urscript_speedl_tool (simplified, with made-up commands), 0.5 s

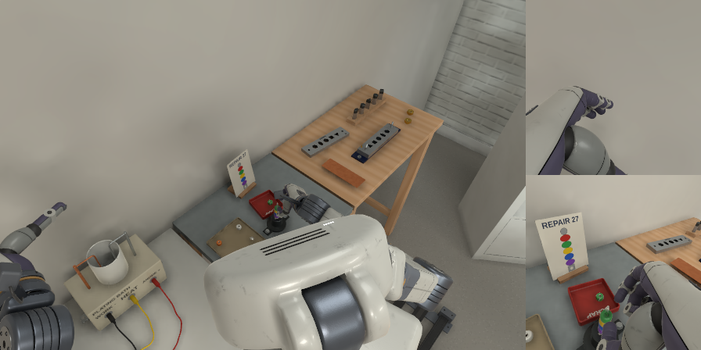R 54 975 787, -46 87 18, 17 -11 98, 15, tips 17 26 106, 17 68 108, 7 44 74, -10 41 64, -22 40 57. L -386 478 388, 3 3 100, 99 16 -3, 96, tips 15 12 123, 21 -106 124, 4 -106 125, -13 -107 122, -28 -104 102. Base. Camera 1098, 0 73 69, 100 0 0

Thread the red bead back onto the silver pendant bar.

right: speedl(in_tool([0.029, -0.180, 0.075, 0.18, 0.12, -0.04]), a=5)
right: rq_move(214)
right: set_thumb([0.000, 0.000, 0.000])
right: set_index([0.000, 0.000, 0.000])
right: set_middle([0.000, 0.000, 0.000])
right: set_ring([0.000, -0.002, 0.004])
right: set_little([0.002, -0.001, 0.002])
left: speedl(in_tool([0.000, 0.000, 0.000, 0.00, 0.00, 0.00]), a=5)
left: rq_move(0)
left: set_thumb([0.000, 0.000, 0.000])
left: set_index([0.000, 0.000, 0.000])
left: set_middle([0.000, 0.000, 0.000])
left: set_ring([0.000, 0.000, 0.000])
left: set_little([0.000, 0.000, 0.000])
set_base([0.000, 0.000, 0.000])
